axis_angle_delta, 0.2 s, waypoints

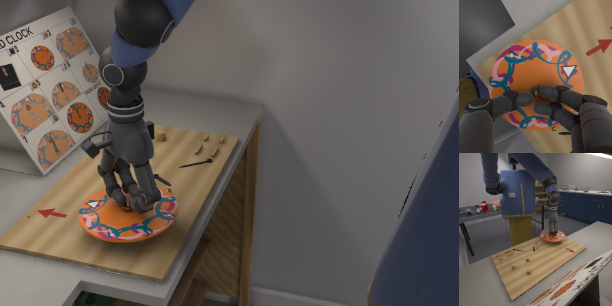R 601 232 66, 0 0 -100, 99 -13 0, 5, tips 0 -15 159, 15 16 161, -15 8 159. Base. Camera -61 734 631, 57 -66 -49, -75 -67 3

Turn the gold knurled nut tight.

position: -0.2 0.0 0.0; rotation: 0.00 0.03 -1.00 20.5; gripper: 0.0; thumb: 0.0 0.6 -0.3; index: 0.0 -0.5 -0.2; middle: 0.0 -0.1 0.0
base: 0.0 0.0 0.0
